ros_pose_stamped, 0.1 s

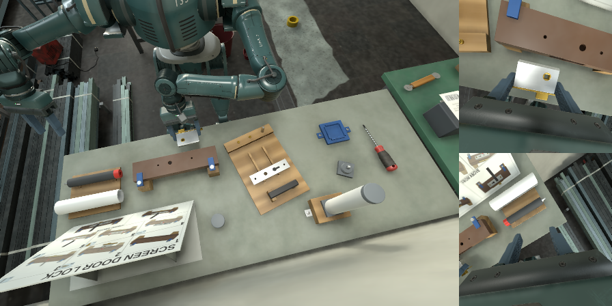R 436 -363 213, 37 -7 -93, -18 -98 0, 56. L 404 19 77, 32 7 -95, 18 -98 -1, 78. Base. Camera 765 180 740, -39 -1 -92, 5 100 -3
right_pose: {position: {x: 0.4361, y: -0.3631, z: 0.2130}, orientation: {x: 0.978, y: -0.087, z: 0.191, w: 0.017}}
right_gripper: {position: 0.0558}
left_pose: {position: {x: 0.4040, y: 0.0188, z: 0.0769}, orientation: {x: -0.982, y: -0.090, z: -0.164, w: 0.020}}
left_gripper: {position: 0.0784}
base: {forward: 0.0000, left: 0.0000, turn_left: 0.000}

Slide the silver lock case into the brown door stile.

right_pose: {position: {x: 0.4361, y: -0.3630, z: 0.2133}, orientation: {x: 0.978, y: -0.087, z: 0.191, w: 0.016}}
left_pose: {position: {x: 0.4187, y: -0.0218, z: 0.0709}, orientation: {x: -0.983, y: -0.082, z: -0.164, w: 0.012}}
left_gripper: {position: 0.0684}
